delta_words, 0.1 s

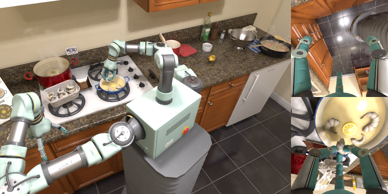R -251 893 1111, -33 94 -12, 15 -8 -99, 15, tips 0 -15 146, 16 10 147, -10 6 146. L -416 772 511, 0 100 0, 74 0 67, 142, tips 0 82 147, 71 -41 147, -71 -41 147. Base. Camera 1930, 1 69 72, 100 -2 0

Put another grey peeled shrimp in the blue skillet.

R left 6 down 2 near 1 tipaway 0 close 15t500503499i493494496m503500499 L right 1 tipaway 0 B500500500
